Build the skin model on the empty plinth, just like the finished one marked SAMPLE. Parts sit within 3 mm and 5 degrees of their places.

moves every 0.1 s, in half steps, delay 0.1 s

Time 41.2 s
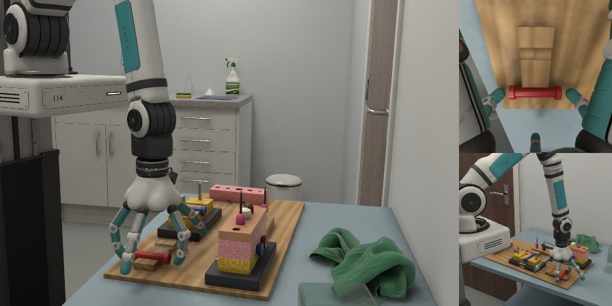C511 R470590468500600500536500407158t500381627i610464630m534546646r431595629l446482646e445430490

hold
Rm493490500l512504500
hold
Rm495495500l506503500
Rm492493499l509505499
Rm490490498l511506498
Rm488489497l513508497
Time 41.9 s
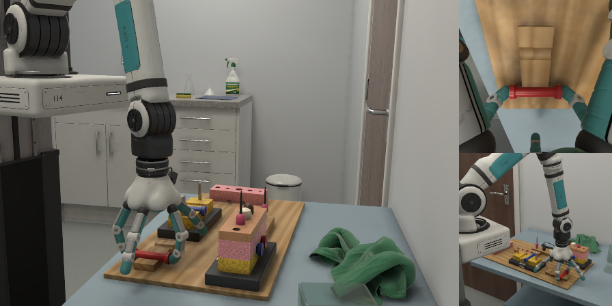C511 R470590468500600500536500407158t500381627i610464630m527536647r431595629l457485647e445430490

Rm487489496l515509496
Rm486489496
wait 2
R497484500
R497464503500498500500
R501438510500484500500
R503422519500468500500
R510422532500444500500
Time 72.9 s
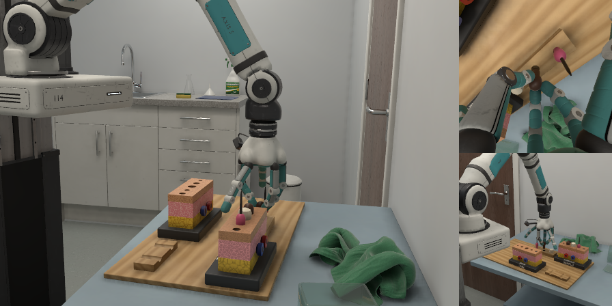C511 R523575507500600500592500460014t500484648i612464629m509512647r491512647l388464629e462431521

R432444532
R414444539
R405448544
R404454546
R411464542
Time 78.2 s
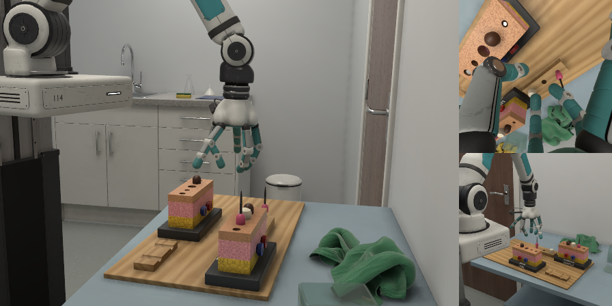C511 R511559522498600499592501460041t500471646i612464629m517523647r484523647l388464629e449416530

R561518491
R534516493
R514508495500500497500
R503500497
hold
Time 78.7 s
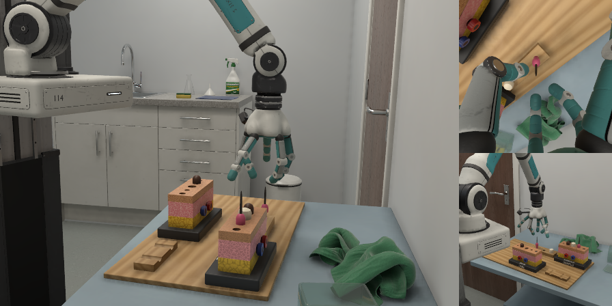C511 R526564519499600500592500460041t500471646i612464629m517523647r484523647l388464629e458425528

hold
R497508500
R497522500
R497538500
R497550500
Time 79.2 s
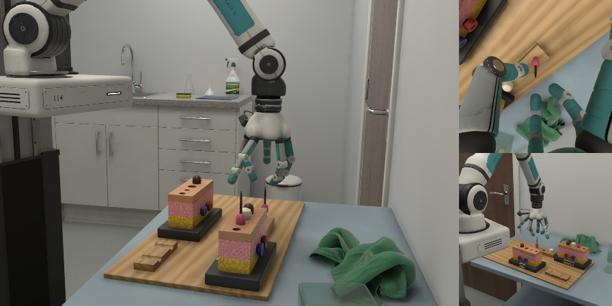C511 R526566519500600500592500460041t500471646i612464629m517523647r484523647l388464629e459426528

R497556500
R499554501
R499542501
R497526500
R496510498
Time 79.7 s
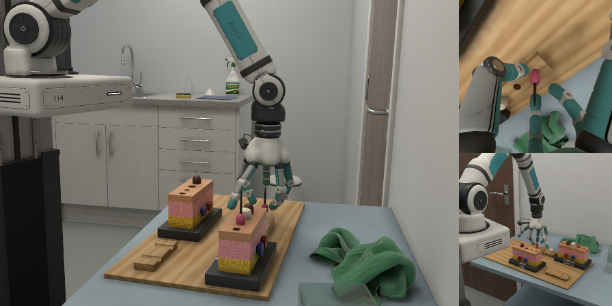C511 R526580520500600500592500460041t500471646i612464629m517523647r484523647l388464629e466435527

R496502498
hold
hold
Rt500512501m496494501r504493501
hold
Rt500512500m495494501r504493501
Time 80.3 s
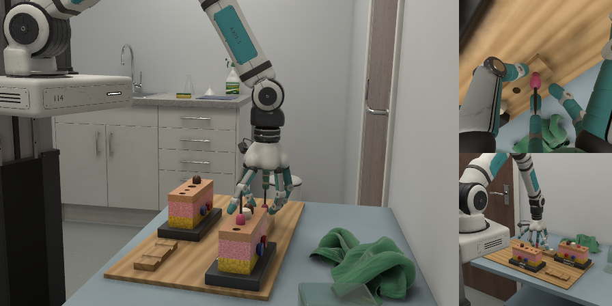C511 R526582520500600500592500460038t500474647i612464629m516523647r484522647l388464629e467436527

Rt500506499m494492499r506493499
Rm495493498r505494499
hold
hold
Rt500501499m498497499r502497498
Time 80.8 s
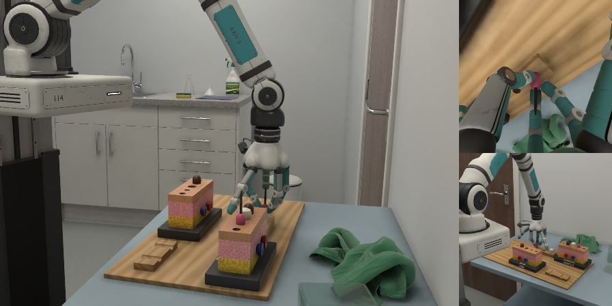C511 R526582520500600500592500460015t500485647i612464629m509513647r491513648l388464629e467436527

Rt500502499m497496499r503496498
Rt500503499m496495498r503495497
Rt500504499r504495497
Rt500505498m496496497r504495496
R499496499t500507497
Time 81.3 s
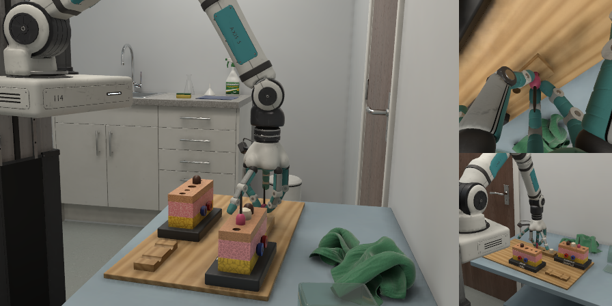C511 R526582520500600500592500460013t500484647i612464629m508511647r491511647l388464629e467436527

R499484499
R497466500
R494446500
R490434498
R471436494500498500500
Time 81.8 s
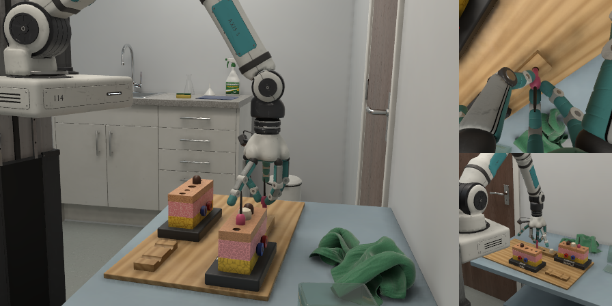C511 R526576520500600500592500460012t500485647i612464629m508511647r491511646l388464629e464432527

R445444487500496500500
R419446481500496500500
R399448477500494500500
R388452477500494500500
R388458477501494501500
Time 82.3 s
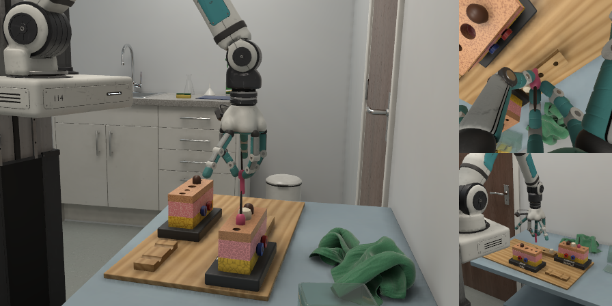C511 R510560516501600500593499463012t500485647i612464629m508511647r491511646l388464629e448416527

R396468477500494503500
R410476481499494501500
R434488486
R457498490501498501500
R479502495501498501500
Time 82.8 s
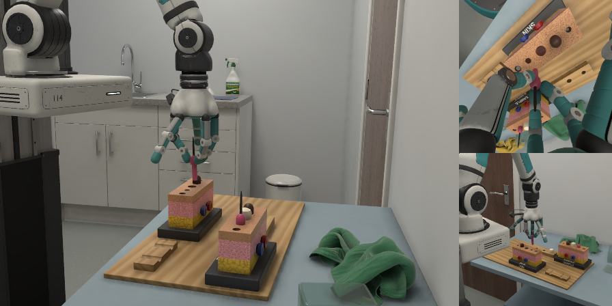C511 R485553511501600500595499468012t500485647i612464629m508511647r491511646l388464629e430405526

hold
hold
R499510499503500503500
R499520499507500505500
R499520499507500505500
